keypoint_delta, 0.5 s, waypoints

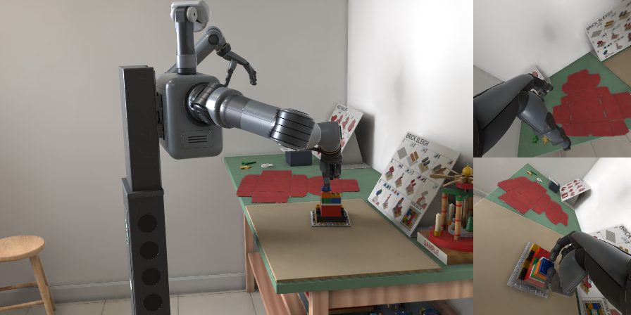R 285 487 1804, 0 100 0, 26 0 96, 4, tips 17 30 108, 25 59 108, 6 44 74, -13 40 66. L 9 182 2346, 0 100 0, -96 0 -27, 96, tips 17 13 122, 29 -106 123, 6 -107 125, -18 -107 121. Base. Camera 629, -1 21 98, 100 3 0

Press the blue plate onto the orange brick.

R500510500501499504499499495t500504499i500497500m500500499r500500499 L500499500 B500500500
